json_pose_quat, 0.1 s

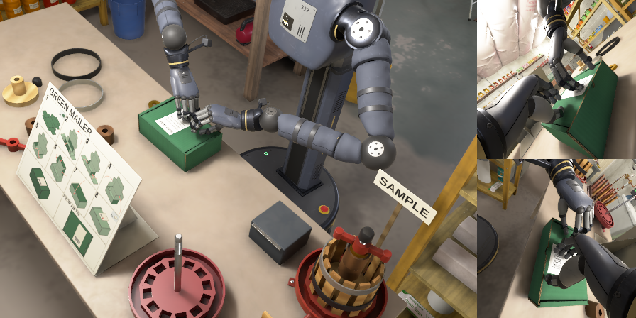R 462 -63 91, 1 -9 -100, 18 98 -9, 53, tips 15 14 125, 21 82 126, 4 82 126, -12 81 122, -27 82 109. L 486 36 95, 56 -38 -74, -47 58 -66, 15, tips 15 -33 124, 21 -62 125, 4 -63 125, -12 -63 121, -28 -65 110. Base. Camera 1146 916 1140, -47 -50 -73, -79 61 10
{"right": {"position": [0.462, -0.063, 0.091], "rotation": [0.008, 0.089, 0.995, -0.045], "gripper": 0.053, "thumb": [0.015, 0.014, 0.125], "index": [0.021, 0.082, 0.126], "middle": [0.004, 0.082, 0.126], "ring": [-0.012, 0.081, 0.122], "little": [-0.027, 0.082, 0.109]}, "left": {"position": [0.486, 0.036, 0.095], "rotation": [0.204, -0.343, 0.866, -0.300], "gripper": 0.015, "thumb": [0.015, -0.033, 0.124], "index": [0.021, -0.062, 0.125], "middle": [0.004, -0.063, 0.125], "ring": [-0.012, -0.063, 0.121], "little": [-0.028, -0.065, 0.110]}, "base": [0.000, 0.000, 0.000]}

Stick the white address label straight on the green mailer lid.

{"right": {"position": [0.462, -0.063, 0.086], "rotation": [0.002, 0.087, 0.995, -0.050], "gripper": 0.051, "index": [0.021, 0.079, 0.125], "middle": [0.004, 0.080, 0.126], "ring": [-0.012, 0.080, 0.122], "little": [-0.028, 0.082, 0.109]}, "left": {"position": [0.487, 0.036, 0.082], "rotation": [0.199, -0.346, 0.868, -0.294], "gripper": 0.046, "thumb": [0.019, -0.001, 0.125], "little": [-0.028, -0.066, 0.110]}}
